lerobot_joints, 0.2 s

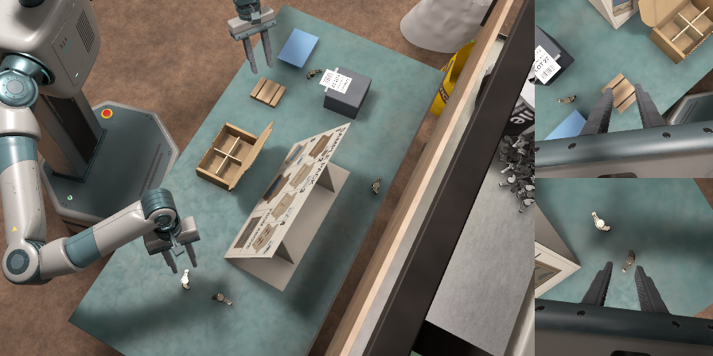R joints 64 65 -52 109 -112 106 92, 579 -494 96, 17 -21 -96, -84 -54 -3, 42. L joints 83 43 -70 113 -98 82 21, 624 135 150, 28 -31 -91, -75 -66 0, 40. Torso joints 612. Base. Camera 887 -830 1539, -10 40 -91, 97 25 1
{"right_j1.pos": 63.7, "right_j2.pos": 65.3, "right_j3.pos": -52.0, "right_j4.pos": 109.0, "right_j5.pos": -112.3, "right_j6.pos": 105.9, "right_j7.pos": 92.3, "right_grip.pos": 33, "left_j1.pos": 82.5, "left_j2.pos": 43.0, "left_j3.pos": -70.1, "left_j4.pos": 113.4, "left_j5.pos": -98.4, "left_j6.pos": 82.2, "left_j7.pos": 20.6, "left_grip.pos": 31, "t1.pos": 611.7, "forward.pos": 0.0, "left.pos": 0.0, "turn_left.pos": 0.0}

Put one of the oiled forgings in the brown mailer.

{"right_j1.pos": 64.5, "right_j2.pos": 65.0, "right_j3.pos": -55.0, "right_j4.pos": 105.1, "right_j5.pos": -112.9, "right_j6.pos": 106.4, "right_j7.pos": 99.3, "right_grip.pos": 33, "left_j1.pos": 82.5, "left_j2.pos": 43.0, "left_j3.pos": -70.1, "left_j4.pos": 113.5, "left_j5.pos": -98.4, "left_j6.pos": 82.2, "left_j7.pos": 20.6, "left_grip.pos": 31, "t1.pos": 611.9, "forward.pos": 0.0, "left.pos": 0.0, "turn_left.pos": 0.0}
